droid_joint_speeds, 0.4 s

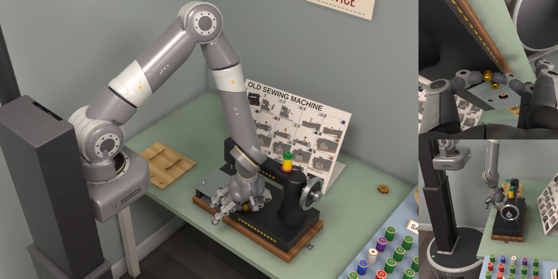R joints 10 51 -28 125 -84 -38 -65, 429 -199 92, 15 15 -98, -79 61 -3, 17, tips 0 -23 158, 30 103 173, 0 18 160, -30 101 174. Torso joints 862. Base. Camera -517 -943 1321, 57 54 -62, 67 -74 -2

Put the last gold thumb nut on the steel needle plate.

[0.51, 0.08, 0.17, -0.10, 0.12, -0.56, -0.18, 0.98, 0.000, 0.000, 0.000, 0.000, 0.000, 0.000, 0.000, 0.000, 0.000, 0.000, 0.000, 0.000, 0.000, 0.000, 0.000, 0.000]
